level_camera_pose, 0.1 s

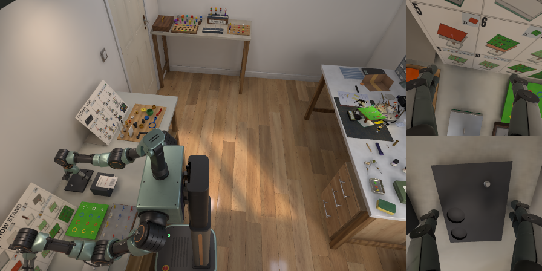R -796 1355 825, 0 100 0, -99 0 13, 126, tips 0 -75 146, 12 74 147, -12 74 147. L -782 1235 337, -29 96 0, 1 0 100, 126, tips 0 75 145, 12 -74 147, -12 -74 147. Base. Camera 1384, 0 75 66, 100 0 0
R301839456500600500401500513126t500500500i500500500m500500500 L304809334471596500501500600126t500500500i500500500m500500500 B500500500

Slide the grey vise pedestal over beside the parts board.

R301842456
